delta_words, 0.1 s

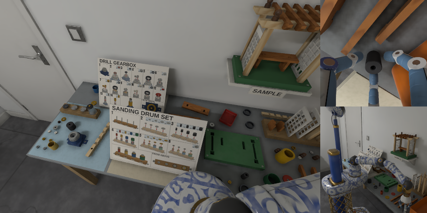R 803 748 49, 0 100 0, 100 0 -1, 43, tips 0 -30 147, 26 15 146, -25 15 146. Base. Camera 780, 0 78 63, 100 0 0

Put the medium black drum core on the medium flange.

R right 0 tipaway 0 close 6t500505500i496498500m504497500 B500500500
